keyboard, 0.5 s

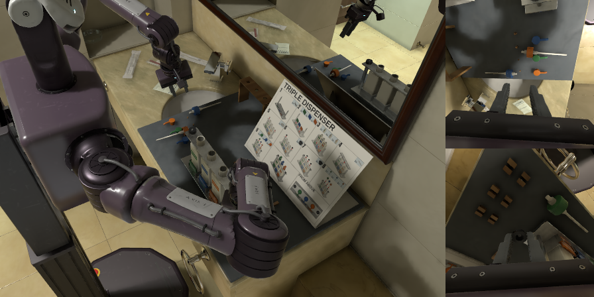R 70 986 633, 5 98 20, -97 0 26, 25. L -143 850 1064, 11 95 28, -93 20 -31, 34. Base. Camera 1080, 1 73 68, 100 -1 0

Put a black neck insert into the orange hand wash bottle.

R> r118 s3 q7 x25
